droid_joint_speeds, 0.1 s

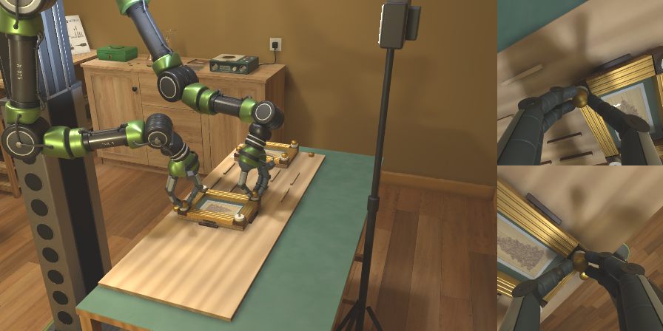R joints -19 -18 114 14 -64 155, 375 -100 888, -6 -5 -100, -75 -66 8, 13, tips 0 -17 145, 12 14 146, -12 13 146. L joints -18 26 63 35 -99 76, 561 7 888, 4 6 -100, -57 -82 -7, 13, tips 0 17 144, 12 -12 146, -12 -13 146. Torso joints 741. Camera 888 -1212 1572, -25 87 -43, 96 27 -1

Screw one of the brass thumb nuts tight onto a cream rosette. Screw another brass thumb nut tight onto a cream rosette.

[0.22, 0.04, -0.03, 0.82, -0.26, -1.38, 0.88, 0.000, -0.016, 0.001, 0.000, 0.017, 0.001, 0.000, 0.021, 0.002, 0.04, -0.20, 0.31, 0.19, 0.50, 0.95, 0.89, 0.000, 0.017, 0.002, 0.000, -0.017, 0.001, 0.000, -0.013, 0.001, 0.000]
